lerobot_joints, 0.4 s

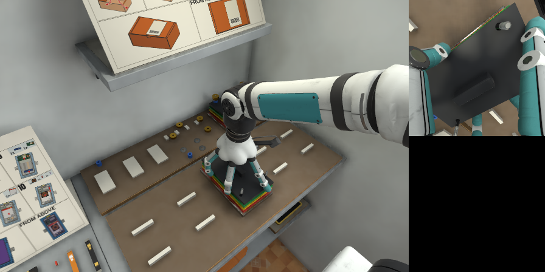R joints 1 2 119 0 60 -91, 478 -11 80, 0 -1 -100, 1 100 -1, 119, tips 0 -71 146, 100 -32 140, 37 53 147, -38 53 147, -101 -33 139. Torso joints 534. Base. Camera 186 309 648, 57 -42 -70, -60 -80 -1
{"j1.pos": 1.4, "j2.pos": 1.7, "j3.pos": 118.7, "j4.pos": -0.3, "j5.pos": 59.8, "j6.pos": -90.9, "grip.pos": 75, "thumb_x.pos": 0.0, "thumb_y.pos": -71.3, "thumb_z.pos": 146.2, "index_x.pos": 100.3, "index_y.pos": -32.5, "index_z.pos": 139.7, "middle_x.pos": 37.1, "middle_y.pos": 53.5, "middle_z.pos": 146.7, "ring_x.pos": -38.2, "ring_y.pos": 53.3, "ring_z.pos": 146.6, "little_x.pos": -101.3, "little_y.pos": -32.9, "little_z.pos": 139.0, "t1.pos": 534.5, "forward.pos": 0.0, "left.pos": 0.0, "turn_left.pos": 0.0}

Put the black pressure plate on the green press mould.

{"j1.pos": 1.4, "j2.pos": 1.6, "j3.pos": 118.7, "j4.pos": -0.3, "j5.pos": 59.8, "j6.pos": -90.9, "grip.pos": 79, "thumb_x.pos": 0.0, "thumb_y.pos": -75.0, "thumb_z.pos": 146.3, "index_x.pos": 101.7, "index_y.pos": -32.4, "index_z.pos": 139.4, "middle_x.pos": 39.4, "middle_y.pos": 56.3, "middle_z.pos": 146.7, "ring_x.pos": -40.7, "ring_y.pos": 56.2, "ring_z.pos": 146.6, "little_x.pos": -100.4, "little_y.pos": -32.3, "little_z.pos": 139.2, "t1.pos": 534.5, "forward.pos": 0.0, "left.pos": -0.1, "turn_left.pos": 0.0}
